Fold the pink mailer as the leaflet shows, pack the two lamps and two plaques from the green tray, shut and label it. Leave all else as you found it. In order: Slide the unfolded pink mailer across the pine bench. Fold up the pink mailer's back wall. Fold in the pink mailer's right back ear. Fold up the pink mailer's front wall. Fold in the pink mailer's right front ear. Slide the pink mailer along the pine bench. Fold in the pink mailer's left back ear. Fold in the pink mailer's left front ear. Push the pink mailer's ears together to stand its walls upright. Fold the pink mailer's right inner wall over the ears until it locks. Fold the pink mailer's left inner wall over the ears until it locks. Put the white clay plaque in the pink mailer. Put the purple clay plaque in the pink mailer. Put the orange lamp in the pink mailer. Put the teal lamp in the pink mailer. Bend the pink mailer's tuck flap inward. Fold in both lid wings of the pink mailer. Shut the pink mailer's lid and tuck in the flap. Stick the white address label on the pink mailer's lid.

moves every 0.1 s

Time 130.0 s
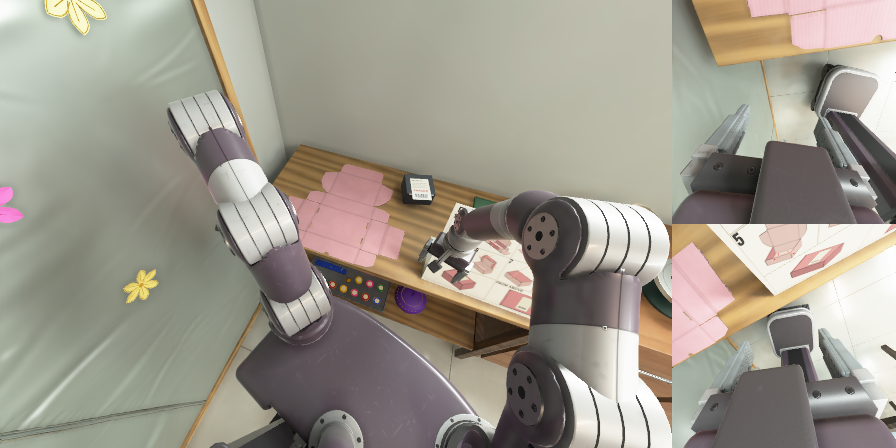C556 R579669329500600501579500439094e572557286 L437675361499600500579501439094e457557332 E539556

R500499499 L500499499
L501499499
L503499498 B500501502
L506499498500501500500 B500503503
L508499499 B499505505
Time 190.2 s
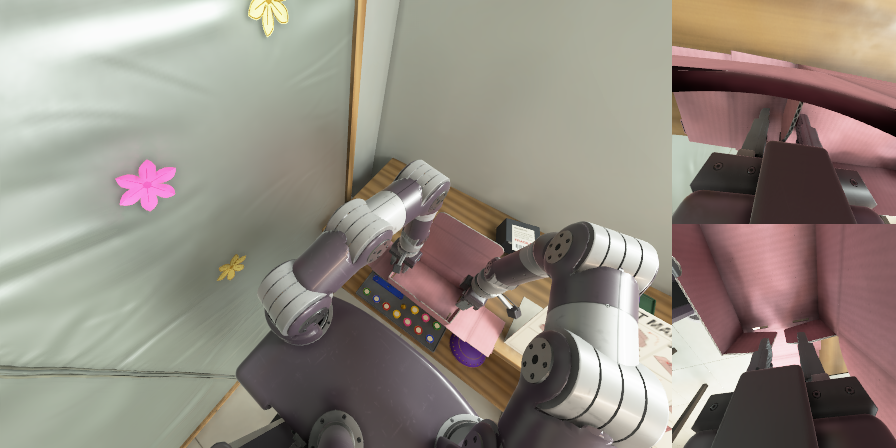C555 R607699316504600504565495576038e594577292 L563716352500600500575500434040e546593337 E539556

R500510499507500494500 L499502500
R499510499507500494500 L499500500500500500490
R497510498505500496500 L499499500
L500498499500500500475
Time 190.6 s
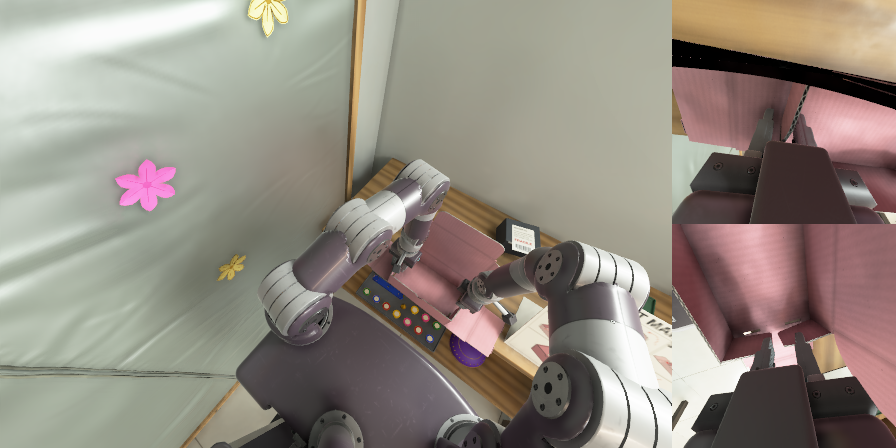C555 R607700317513598515564480574032e589580285 L562716352500600500575500434030e546592338 E539556

L502498499
R497509496499500501497 L503499498500500500486
hold
R497509495
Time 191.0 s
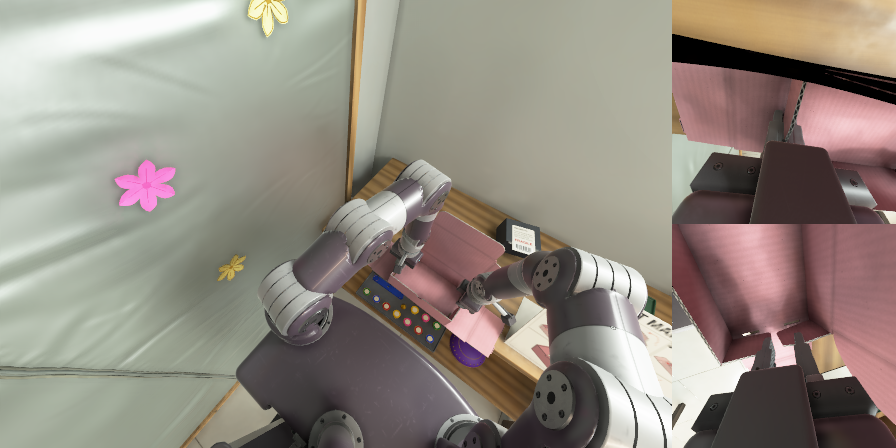C556 R607700316514598516564479574030e588580283 L563716351500600500575500434006e546592336 E539556

R497502495 L500500500
R497493495 L500502500
R498491497
Re502496502
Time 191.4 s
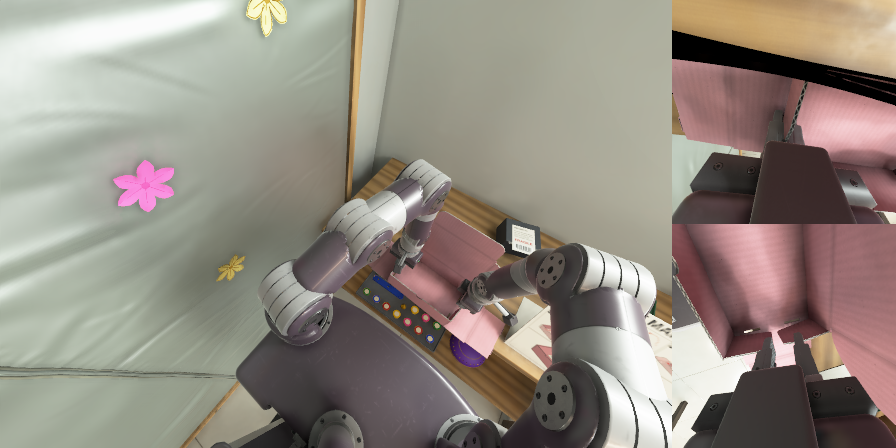C556 R606698315513598515564481574029e587577283 L563716351500600500575500434006e546592336 E539556

hold
hold
R501495494498504504480e503498494 L500503499e501503501
R503488487495511511500e515490496 L499505499e500504501
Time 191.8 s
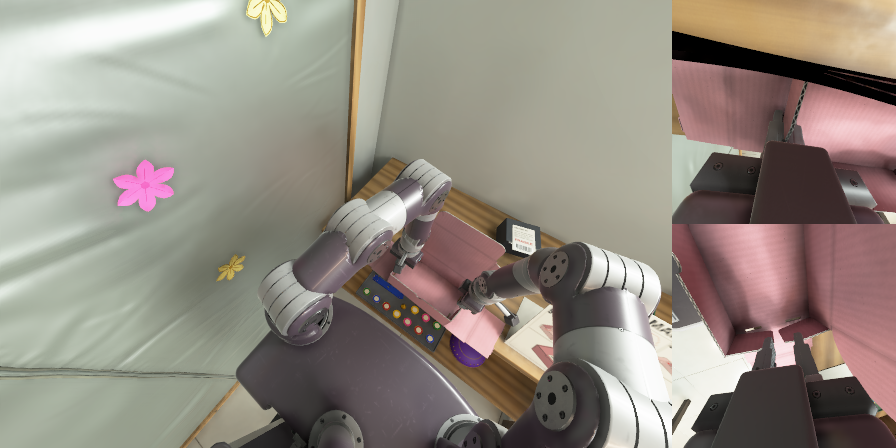C556 R607697314511599513566483573020e588576282 L563715351500600500575500434006e546591336 E539556

R504487482497517516480 L499506499
R506493477500520515500
R506499473503522513500
R506501471506522511500
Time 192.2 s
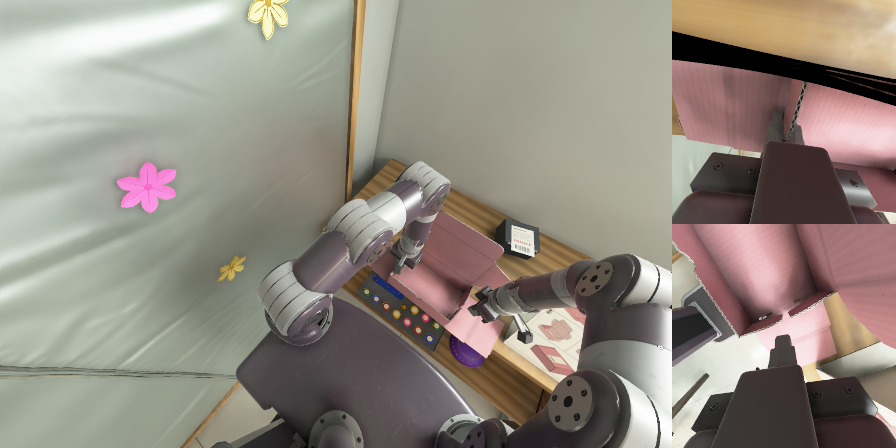C556 R610695305493599512586500551000e597575276 L563717352500600500575500434006e546593337 E539556

R507503470507523509500
R507505470507523509500
R507506471506523510500
R508507473505522510500
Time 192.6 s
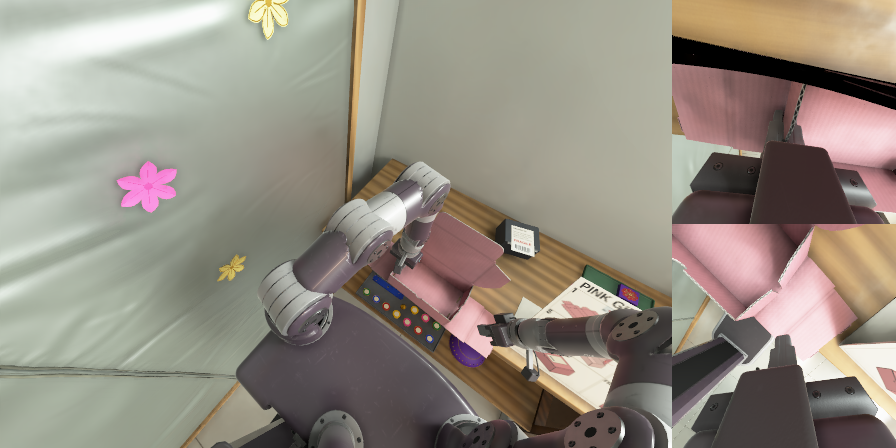C555 R613697292484595526597511520000e602578261 L563717352500600500575500434006e546593337 E539556

R508508476504522511500
R507509478504522513500
R508510479503521513500
R509511480502521513500
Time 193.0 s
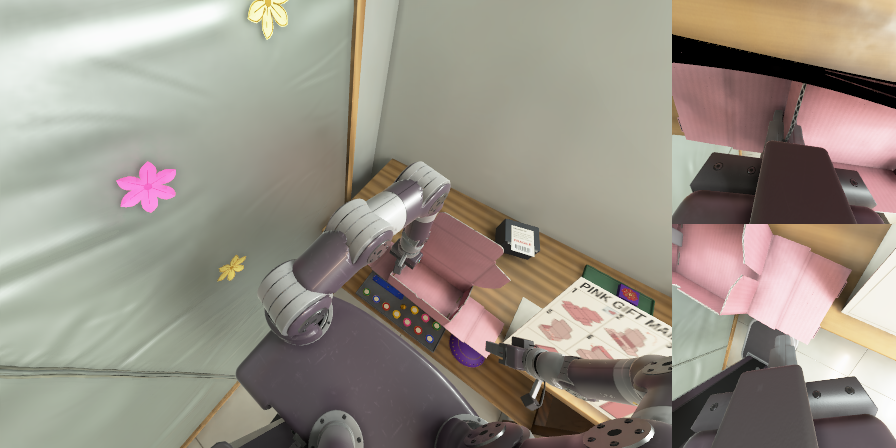C555 R617701283478590537596527492000e609584250 L563717352500600500575500434006e546593337 E539556

R508511481502521514500
R509511482503521514500
R508511482503521514500
R508511481503521514500
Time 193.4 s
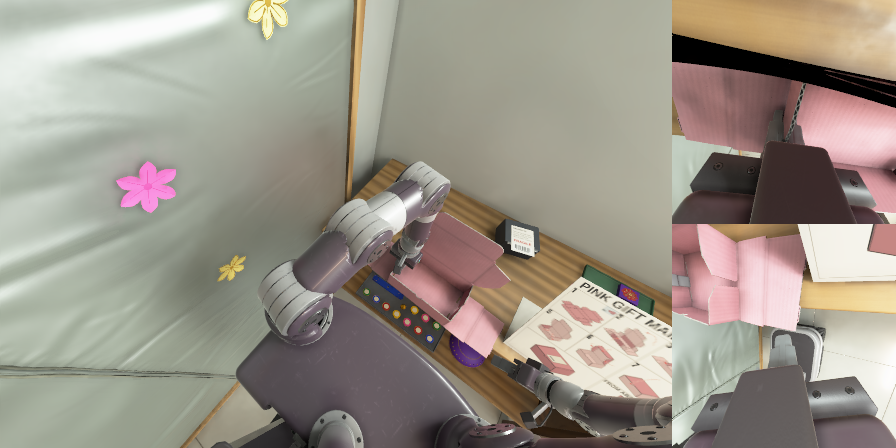C555 R621706273472582550578550462000e618593240 L563717352501600501575500434006e546593337 E539556

R507509485502516510500
R503504494500507505500
hold
R498499501
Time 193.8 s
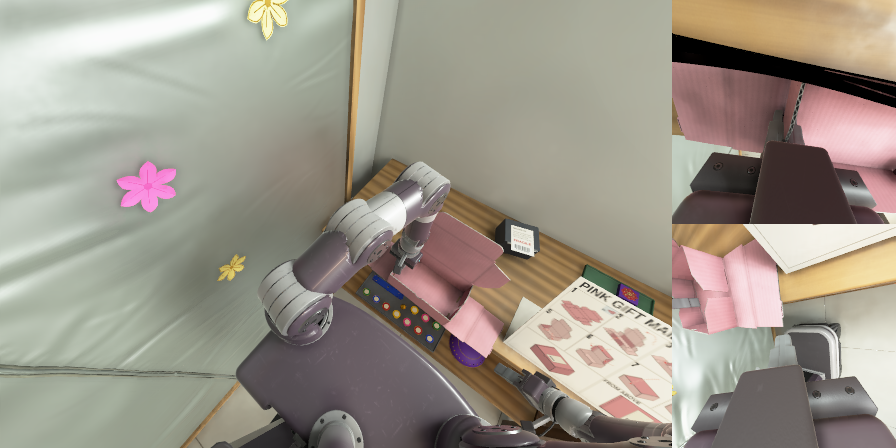C555 R623709270471579555566558452000e621597236 L563717352501600501575500434006e546593337 E539556

R499499500500500499500
hold
hold
R506517507
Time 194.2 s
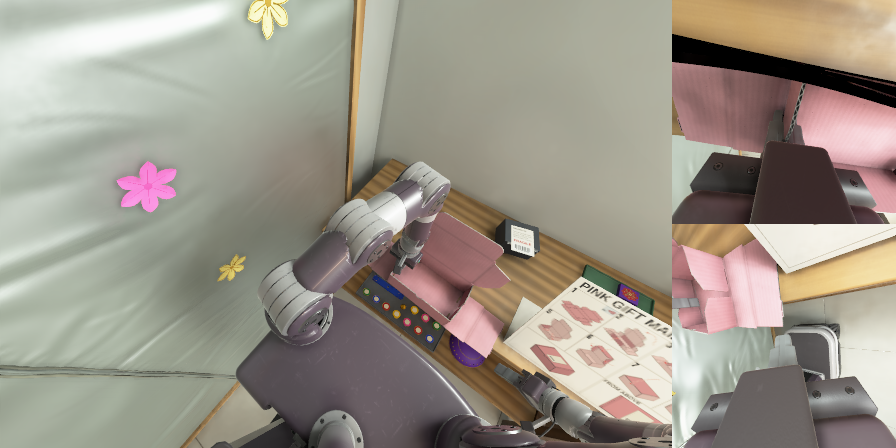C555 R624709269472579555567557452000e621597235 L563717352501600501575500434006e546593337 E539556

R512533515500501500500
R507534523
R498524527
R494506520
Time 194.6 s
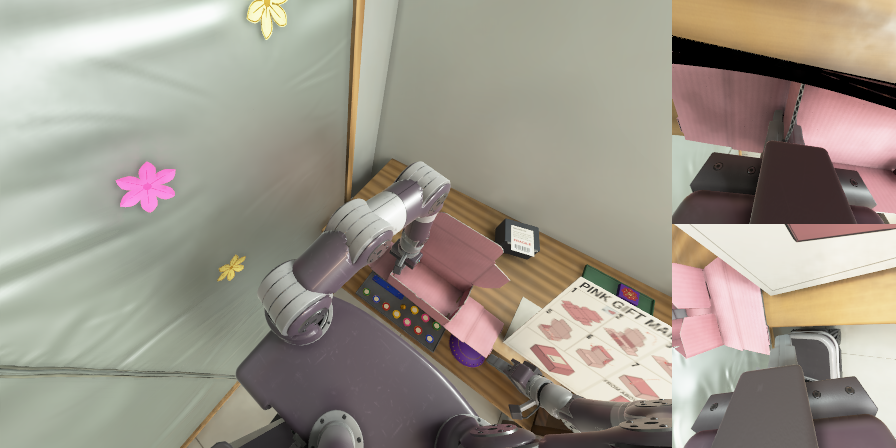C555 R626721277472578555566558452000e622610242 L563717352501600501575500434006e545593337 E539556

R494488509499500500500
R496480504499500501500
R495480504499500502500
R493482506499499503500
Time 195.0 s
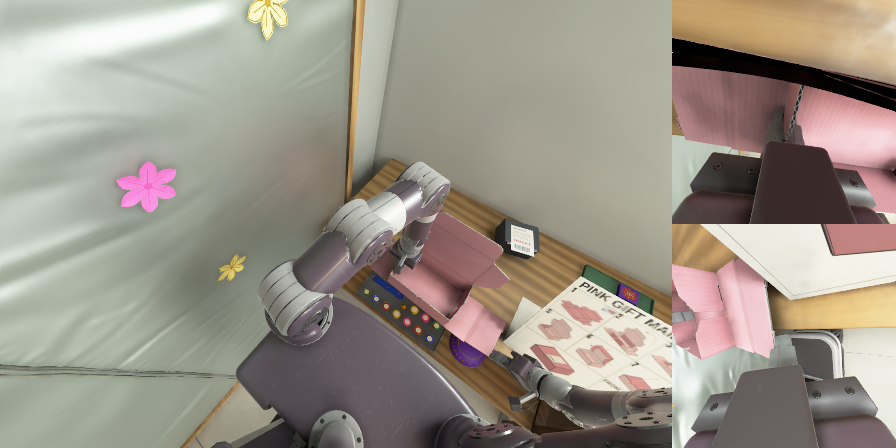C555 R625715281471579554565557451000e621604245 L563717352501600501575500434006e545593337 E539556

R492483507498498504510
R493482506497497505500
R495480505496497504529
R494477506495498501500
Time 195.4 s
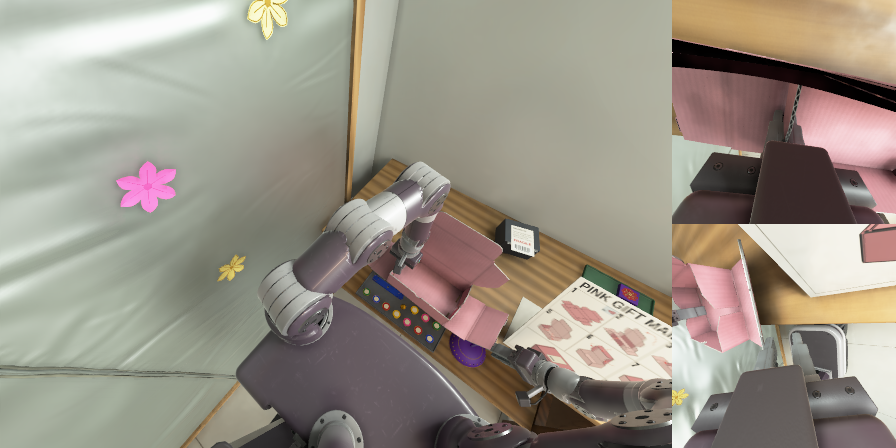C555 R623708283465580550564559450035e621596247 L563717352501600501575500434006e546593337 E539556

R491475509495500499525
R487475514494500497500
R482477518493499497500
R475479524492499497500
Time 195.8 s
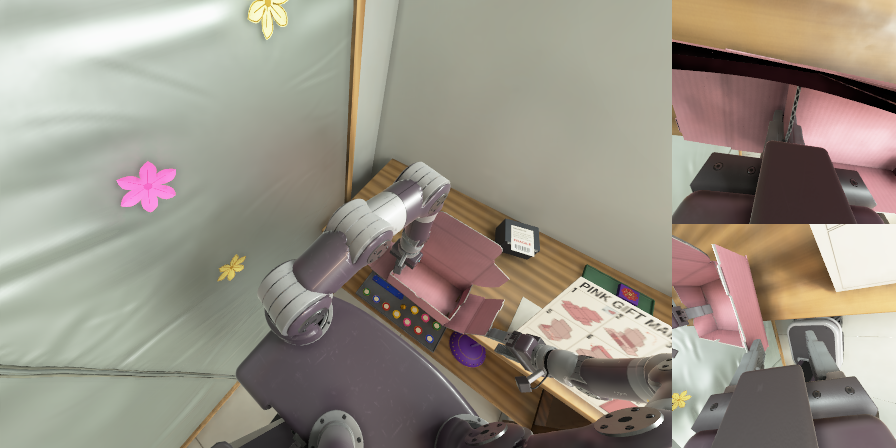C555 R617697288468585542566551445060e614583254 L563717352500600501575500434006e546593337 E539556

R469481528492499497500
R468485528491498499500
R470491526489498501503
R472501525488498502503
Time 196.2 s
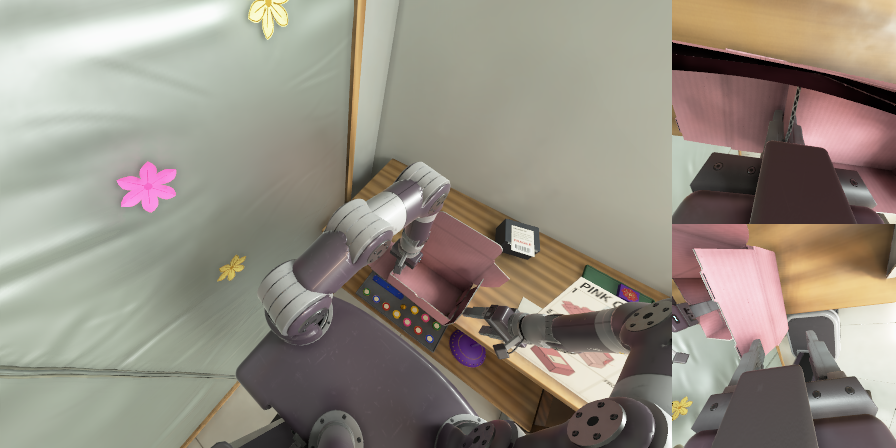C555 R604691299470591528568541440063e603574266 L563717352501600500575500434006e546593337 E539556

R475511523487498501503
R481519517485497501500 L498505499500500501500
R487523511483497501493
R492524505483498501500
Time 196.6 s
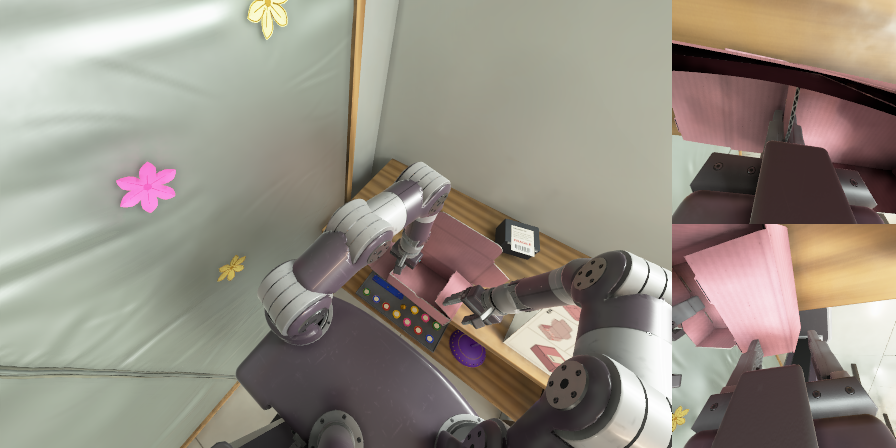C555 R596697306469595508570529435066e599580283 L563717352500600501576500434006e546593337 E539556

R496523501485498500495
R500519498487498499500
R502515497489499499495
R502513497491499499500
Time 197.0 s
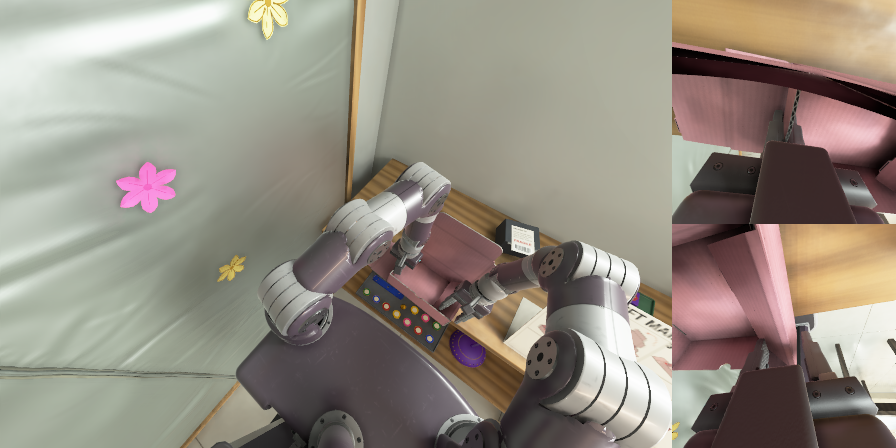C556 R596707307469594485573513433049e599590291 L563717351500600501576500435006e546593336 E539556

R502513497490498499493
R502514497488498500500
R502514496486499499494
R503509495489499497500
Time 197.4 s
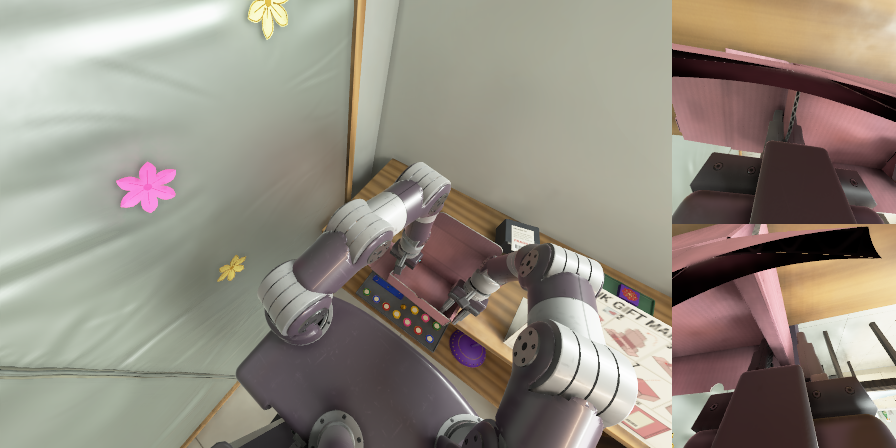C556 R596712306471590468575500433037e597600295 L563717351500600501576500434006e546593336 E539556

R505504492494500496488
R506502491497500497500
R506501490497500497490
R504501492497500497490
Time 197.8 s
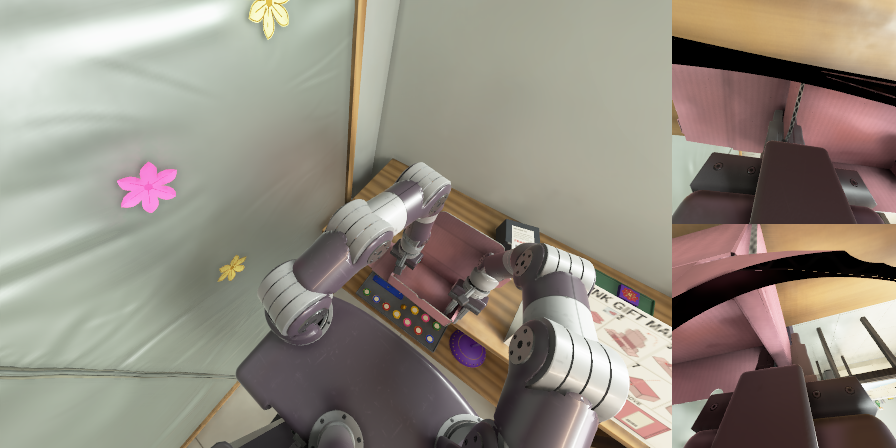C556 R598712305474589464575495434020e598600296 L563717351500600500575500434006e546593336 E539556

R502501494497500498490
R501501495498500499491
R501502496498501499493
R501502496498501499493
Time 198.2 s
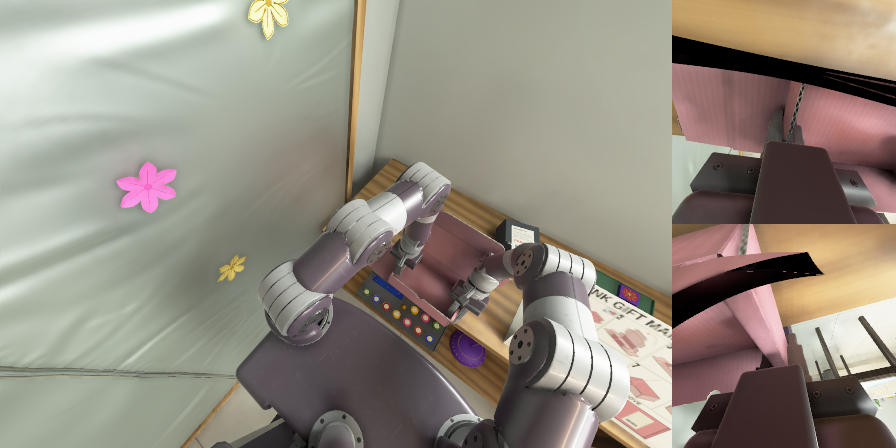C556 R599712305474589463575494434014e597600296 L563717351500600500575500434006e546593336 E539556

R501502496498500499493
hold
hold
R501504497497500499509
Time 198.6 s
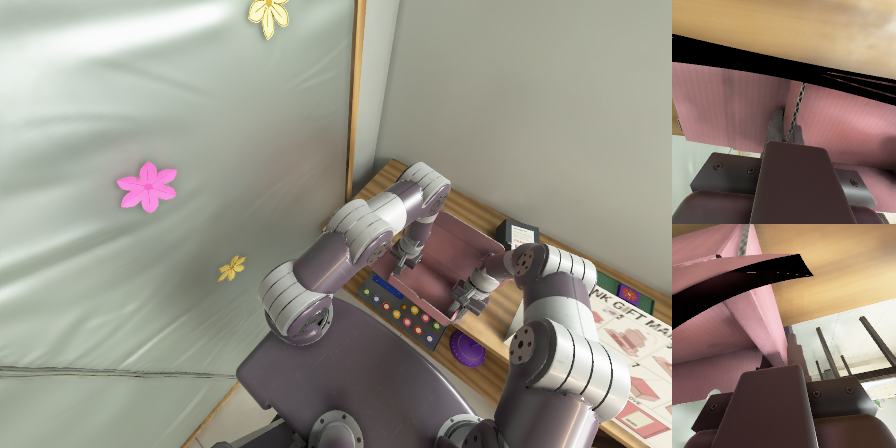C556 R599712305474589464575495434013e598600296 L563717351501600500575500434006e546593336 E539556

R501506498496500499500
R501509498494500500500
R500510498496500502506
R500511499497500503500e504515505 Le500504500
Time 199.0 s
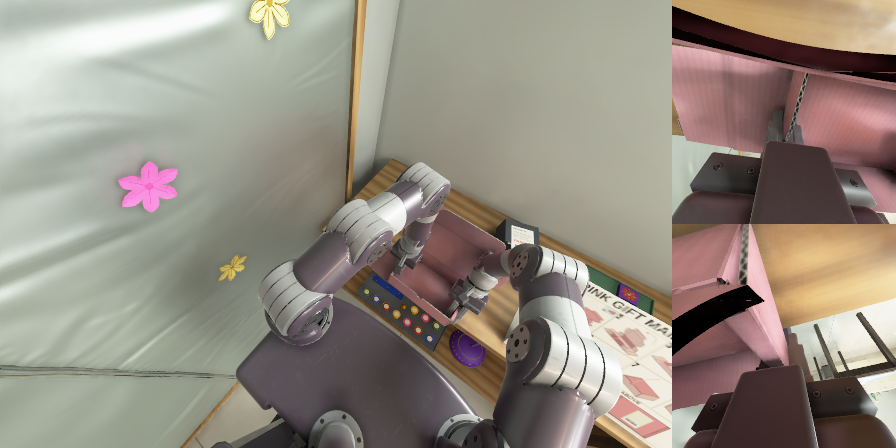C555 R599713305473588460575493434016e598604297 L564717352500600501576500434006e547594337 E539556

R500511499497500503510e505515505
R500512499498500503500e504514502 L499505499
R499511499499500504500e504514500
R499509499499500506500e505514498
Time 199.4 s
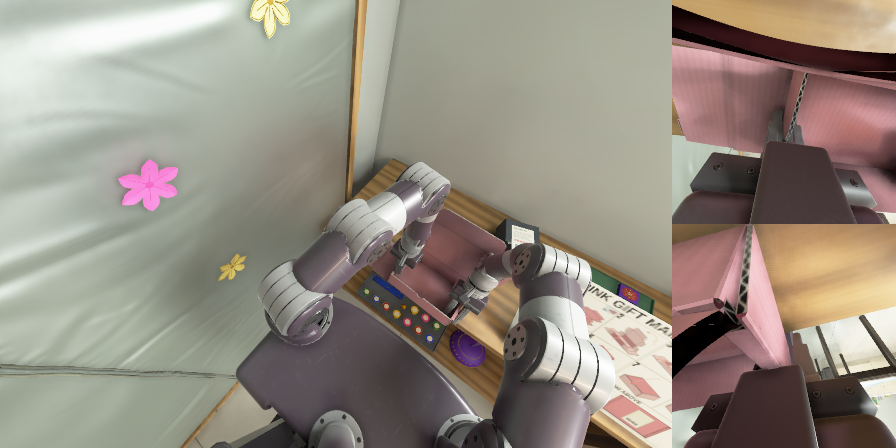C555 R599714306472588463576496435026e600603298 L564717352501600501576500434006e547593337 E539556

R498507499499500506506e505512499 Le500503500
R500501501502500502500
R503494503506500496500
R506491506509501492500 L499502500
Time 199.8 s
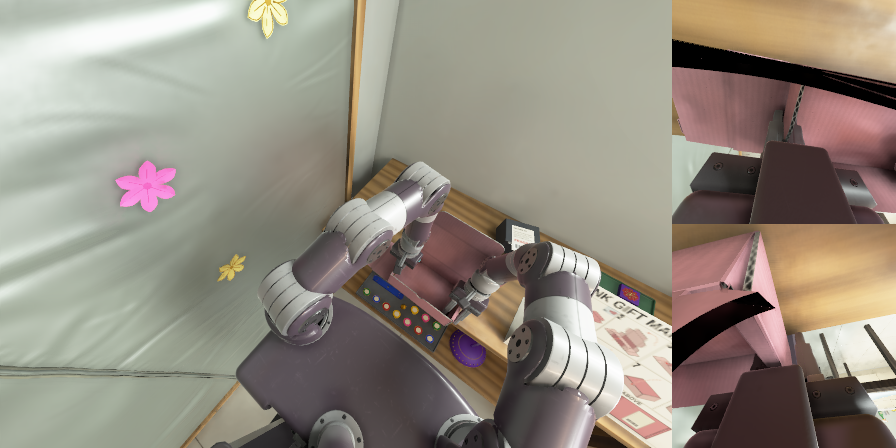C556 R599714306475592471576500435032e599599296 L563717351500600501576500434006e545593336 E539556

R507493508511501490500 L499499500500500501511
R508497509512500489500 L498498500
R508500508512500489500 L498497500500500500518
R509501508513500488500 L497496500
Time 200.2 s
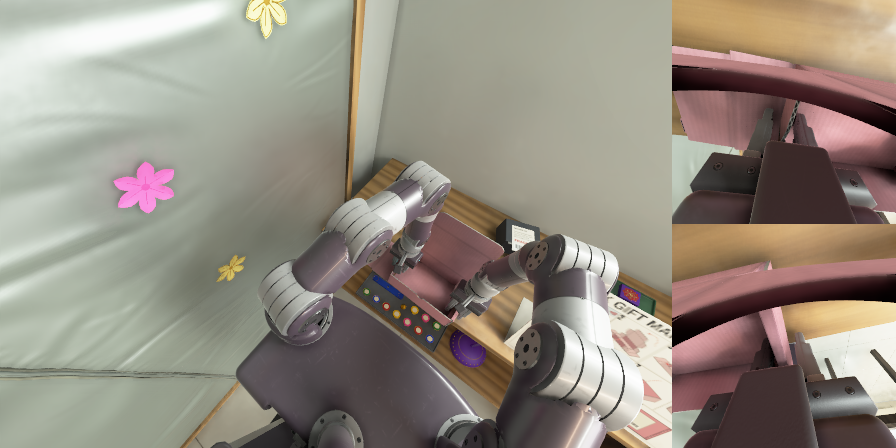C556 R602712310490599488575500434032e596591294 L562716351500600501576500434036e545592336 E539556

R508501508512500489500 L497497500
R504500505508500493500 L499498500
R501499502503500497484
L500499500
